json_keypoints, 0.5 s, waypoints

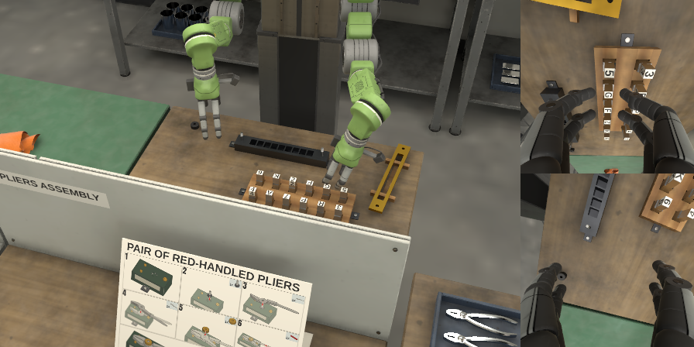R 348 -174 157, 2 5 -100, 96 28 4, 126, tips 18 -74 147, 18 74 147, -18 74 147, -18 -74 147. L 457 194 105, -2 -30 -96, 100 -8 0, 34, tips 18 25 146, 18 -25 146, -18 -25 146, -18 25 146. Base. Camera 1652 297 1330, -68 -17 -71, -22 97 -3
{"right": {"points": [345.5, -179.7, 277.0, 278.3, -194.6, 154.6, 418.4, -153.4, 159.9], "thumb": [18.4, -73.8, 146.7], "index": [18.4, 73.6, 146.7], "middle": [-18.4, 73.6, 146.7], "ring": [-18.4, -73.6, 146.7]}, "left": {"points": [459.5, 229.3, 219.3, 483.4, 191.7, 104.7, 429.7, 196.1, 104.7], "thumb": [18.4, 24.9, 146.5], "index": [18.4, -25.0, 146.4], "middle": [-18.4, -25.0, 146.4], "ring": [-18.4, 24.9, 146.4]}, "base": [0.0, 0.0, 0.000]}

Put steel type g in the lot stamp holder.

{"right": {"points": [345.3, -180.2, 276.9, 278.3, -195.0, 154.4, 418.3, -153.8, 159.8]}, "left": {"points": [461.7, 232.1, 194.3, 485.8, 194.4, 79.7, 431.9, 198.9, 79.7], "thumb": [18.4, 24.7, 146.4], "index": [18.4, -25.2, 146.9], "middle": [-18.4, -25.2, 146.9], "ring": [-18.4, 24.7, 146.9]}, "base": [0.7, -0.4, 0.000]}
